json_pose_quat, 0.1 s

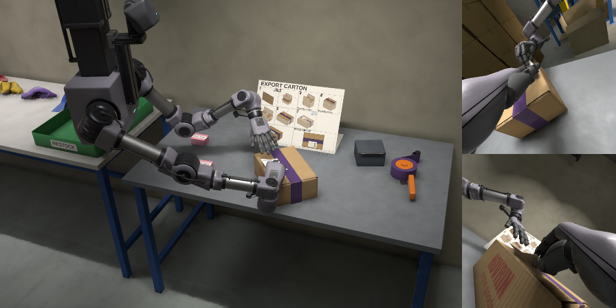R 638 9 906, 12 84 -53, 7 53 85, 0, tips 15 41 124, 21 54 125, 5 52 125, -12 43 56, -28 40 51. L 565 200 887, 6 -16 -98, -36 92 -17, 30, tips 56 -104 75, 30 -143 97, 5 -153 102, -20 -145 97, -44 -122 85. Base. Camera 719 -1645 2043, -13 84 -54, 99 11 -7
{"right": {"position": [0.638, 0.009, 0.906], "rotation": [0.033, 0.061, 0.873, 0.484], "gripper": 0.000, "thumb": [0.015, 0.041, 0.124], "index": [0.021, 0.054, 0.125], "middle": [0.005, 0.052, 0.125], "ring": [-0.012, 0.043, 0.056], "little": [-0.028, 0.040, 0.051]}, "left": {"position": [0.565, 0.200, 0.887], "rotation": [0.016, -0.188, 0.978, -0.085], "gripper": 0.030, "thumb": [0.056, -0.104, 0.075], "index": [0.030, -0.143, 0.097], "middle": [0.005, -0.153, 0.102], "ring": [-0.020, -0.145, 0.097], "little": [-0.044, -0.122, 0.085]}, "base": [0.000, 0.000, 0.000]}

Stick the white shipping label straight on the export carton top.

{"right": {"position": [0.639, 0.009, 0.906], "thumb": [0.016, 0.046, 0.122], "index": [0.021, 0.050, 0.124], "middle": [0.005, 0.050, 0.124], "ring": [-0.012, 0.042, 0.056]}, "left": {"position": [0.569, 0.187, 0.870], "rotation": [0.017, -0.188, 0.978, -0.085], "index": [0.030, -0.143, 0.096]}}
